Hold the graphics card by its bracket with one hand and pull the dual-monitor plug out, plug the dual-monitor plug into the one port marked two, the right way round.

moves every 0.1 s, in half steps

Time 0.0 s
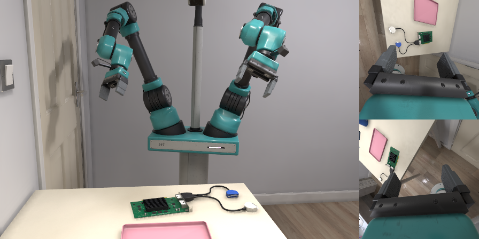C512 R431544557487579441424530558094 L558526499460576449411454502094

R500500500500500500493 L500500500500500500496
R507504495500498500500 L496506499505492505500
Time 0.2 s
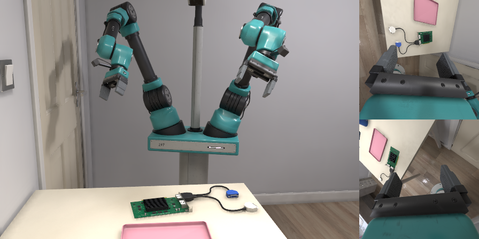C512 R431544557487579441424530557087 L558526499460576449411454501090

R516510486498496502492 L490516499514480514495
R526520474493492505500 L481530495527462524500
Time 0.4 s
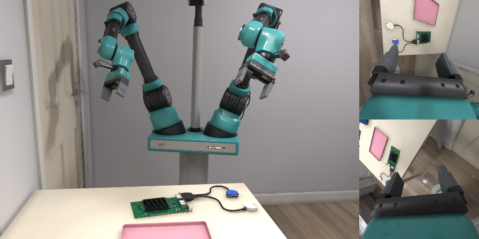C512 R433546555487579439422530556081 L556528498460577451415448489087

R538526463491488507493 L473540492537446534496
R547532458491486507500 L469550491543436539500
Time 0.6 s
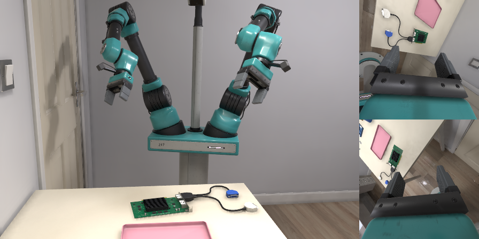C512 R438549551488576436419530550074 L553533497459579454428441463083

R549530459491484507493 L471550494543432539496
R547532456491484507500 L471552492545430537500
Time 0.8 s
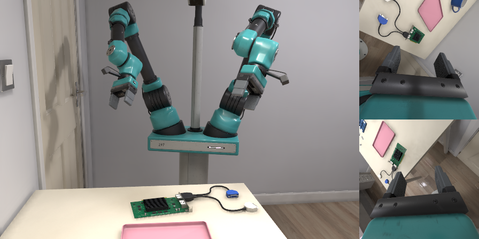C512 R443552547490574433415529544066 L550538497459580457450441437079

R547532456491486509493 L471552492545430537496
R549534457491486509500 L471552492545428535500
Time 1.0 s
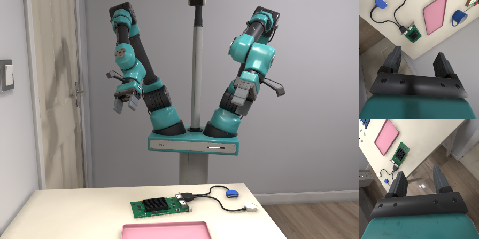C512 R448556542492571430412528539059 L547544496459582460477448417075

R549532459491486507494 L473552492546426533496
R546534460491486507500 L475554492544428533500
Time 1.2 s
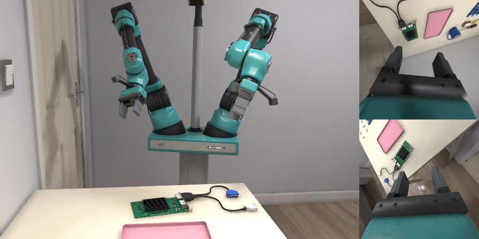C512 R453560537494569427410527533053 L544550495460584463507462408071

R548532461489486508493 L475552492544428531497
R549534459489484508500 L475554492544424529500
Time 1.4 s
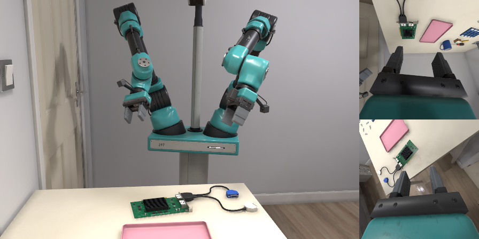C512 R459564533496565424407525526046 L541556494460585466536481409068

R549534459491484507493 L475552492544424529496
R546536460491486507500 L475552492542426529500
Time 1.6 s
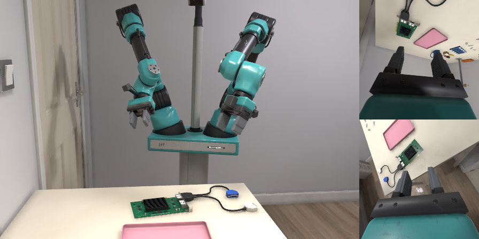C512 R464568528499563422405524520039 L538561493459586469562501421064

R546538460489486508494 L475554492543424527496
R546536462489486508500 L475554494543424525500
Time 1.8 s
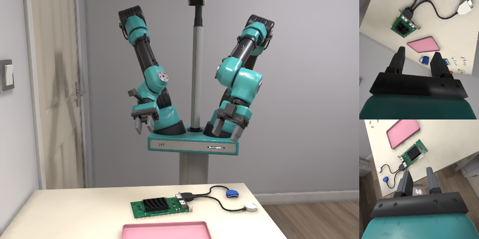C512 R469572524502560420403522514033 L535567492460587471580518443060

R546538462491486507493 L475554492543424523496
R546540462491486507500 L477552493543422523500
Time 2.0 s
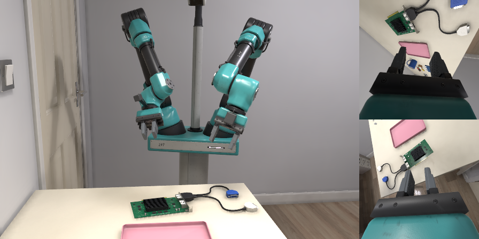C512 R474576520505557418402520508026 L533573491460588474590533472056

R544540462491486509493 L477552494543422521496
R544540462489486508500 L477554494541422520500
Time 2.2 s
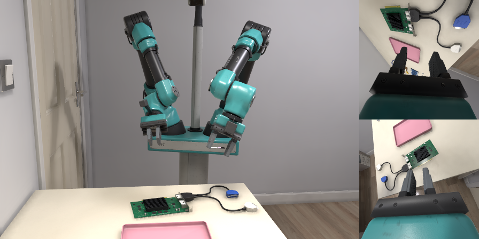C512 R479581516507554416401516502019 L530579491460589477591542506052

R542542464489486506500 L474554496541422520500
R542544464491484507500 L474552496542422518500
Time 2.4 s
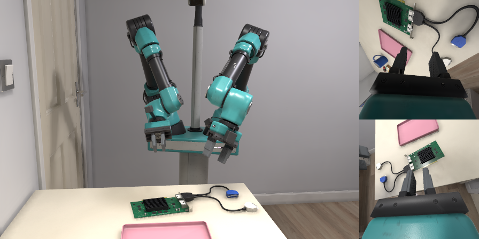C512 R483585512511551415401514496019 L527585490460589479581545538052

R542544464491484509500 L474554496542420516500
R540546465491486509500 L474554496540420516500
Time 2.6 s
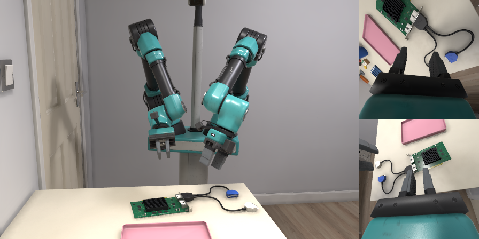C512 R488590508514549414401510490019 L525591490460590482562541567052

R538548465489486506500 L474554498540420514500
R535550467489486506500 L474552498540420514500
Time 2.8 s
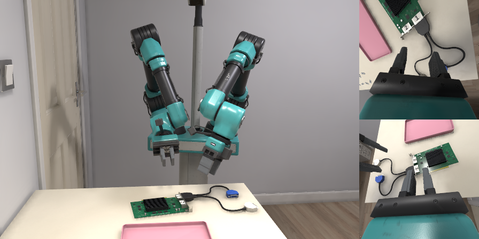C512 R492596504518546413402508484019 L522597490461591484537532587052

R535552467491486507500 L474552500541420512500
R532548472491486507500 L476548500537426512500
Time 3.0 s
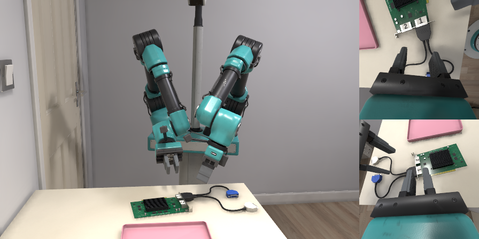C512 R496601500521544413402504479019 L519602490461591486508518598052

R526546476491486507500 L476544500533432509500
R519534483493490505500 L481532503525448506500
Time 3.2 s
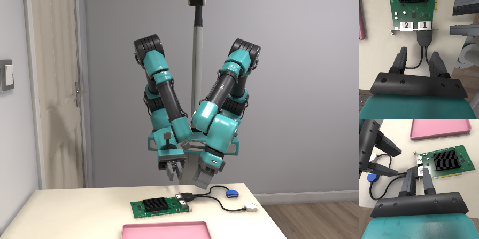C512 R498606498524542412403501474019 L516607490461591488484507599052

R512526488495494503500 L486522502518464505500
R507512493498496502500 L494512501510480503500
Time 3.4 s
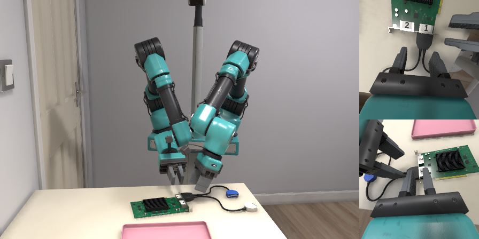C512 R499608497525541412404500472019 L515608490461591488474501596052

hold
R500500500
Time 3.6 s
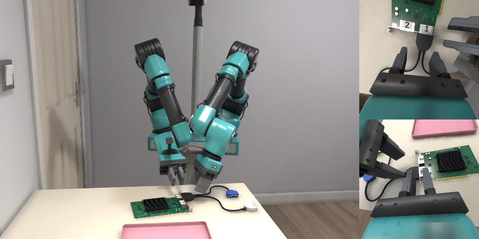C512 R499609497526541412404500472019 L515609490461591489472500596052

L500500500500500500500
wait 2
R501506496 L498502502501500494500
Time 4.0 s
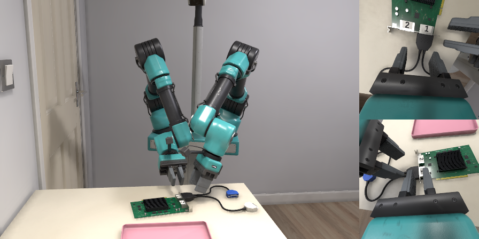C512 R499609497526541412404500472019 L515609490461591489472500596052

R503518492 L497508504504500486500
R505528493 L497512506505500481500
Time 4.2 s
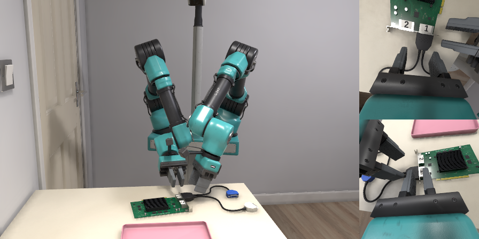C512 R500610496526541412404500472019 L515610490465593490472500596052

R505532495500502500500 L495514505505498479500
R503526496 L495512505505498479500
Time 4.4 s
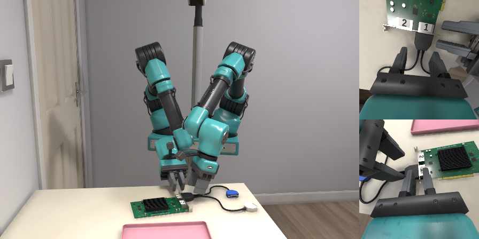C512 R500614495525541412404500472019 L514611491473596492471500596052

R502518498 L497510506505500479500
R500510498 L497508506504500484500
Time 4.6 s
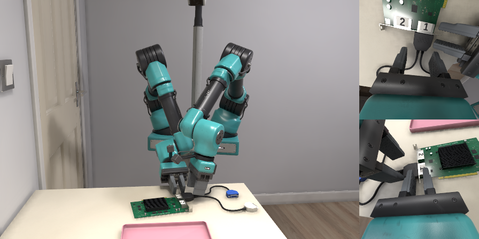C512 R501616495525541412404500473019 L514612492481598494471500596052

R500506498 L497508504
R500504498
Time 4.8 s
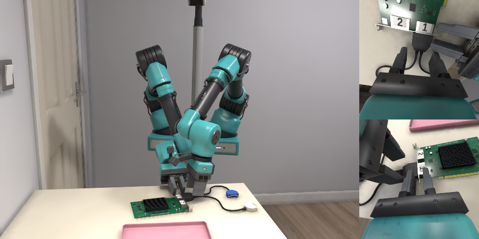C512 R500617495525541412404500473019 L514613492484599495471500596052

hold
R500502500
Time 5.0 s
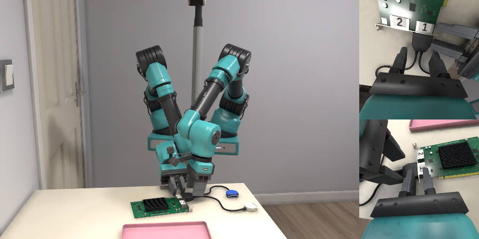C512 R501617495525541412404500473019 L514613492484598495471500596052

R500502500500500500481
R500500500
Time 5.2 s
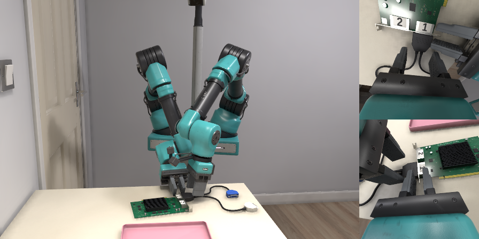C512 R501617495525541412404500473014 L514613492483598495471500596052

hold
hold
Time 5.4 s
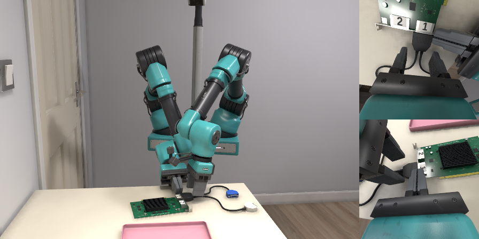C512 R501617495525541412404500473001 L514613492483598495471500596052

hold
hold
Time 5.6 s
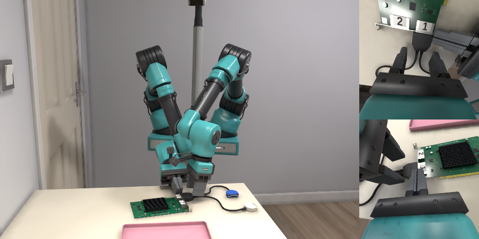C512 R501617495525541412404500473001 L514613492483598495471500596052

L492510497
L486520496
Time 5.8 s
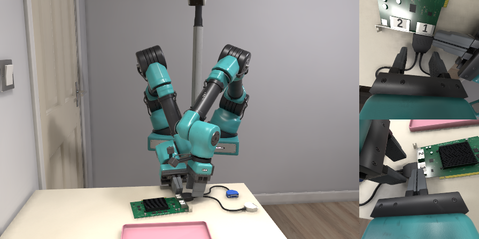C512 R501617495525541412404500473001 L513615492483598495471500596052

L486524498
L488518498
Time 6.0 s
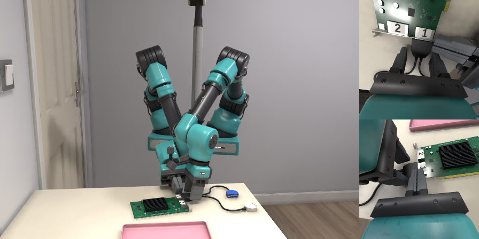C512 R501617495525541412404500473001 L511617492484599495471500596052

L492512497
L496508497
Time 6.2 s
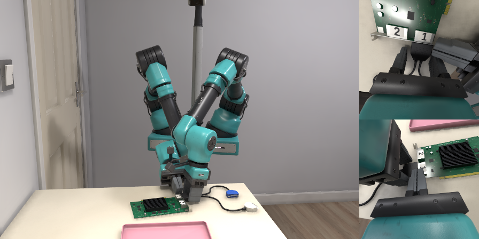C512 R501617495525541412404500473001 L511618491483598495471500596052

L498504500
hold
L500500500500500500460
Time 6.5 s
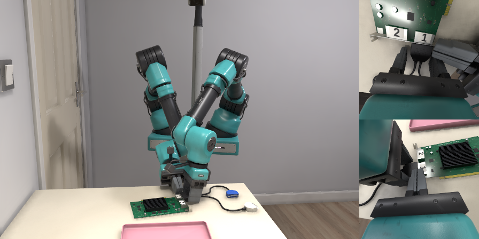C512 R501617495525541412404500473001 L510618491483598495471500596052

L500500500500500500460
L500500500500500500460
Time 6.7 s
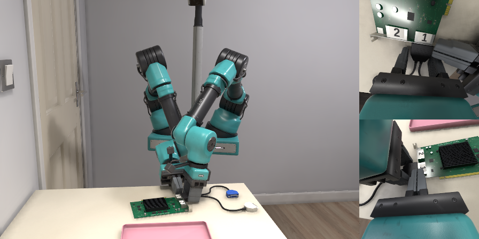C512 R501617495525541412404500473001 L510618491483598495471500596042

L500500500500500500460
L500500500500500500490
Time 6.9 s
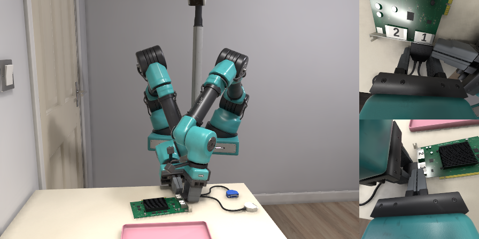C512 R501617495525541412404500473001 L510618491483598495471500596039

L500500500500500500490
L500500500500500500490
R500500500500502500500 L504500501
R498500500 L508500501
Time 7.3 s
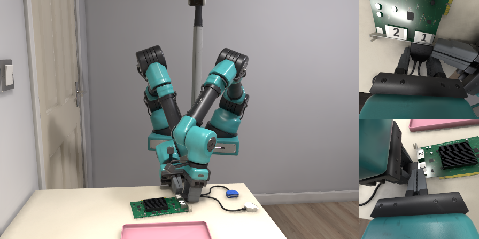C512 R501617495525541412404500473001 L511618491483598495471500596039

R496500499500504500500 L512500504
R492500499500508500500 L516500504
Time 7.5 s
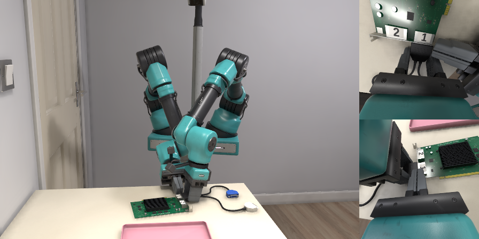C512 R501617495524541412404500473001 L511618492483598494471500596039

R492500499500508500500 L521500505
L525500506
